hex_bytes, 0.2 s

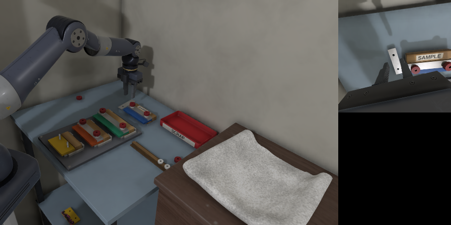R -124 596 1076, 0 100 0, 84 0 -54, 32. Camera 652, 6 53 84, 99 -10 0

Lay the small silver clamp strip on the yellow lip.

8007FE87A800800800B59
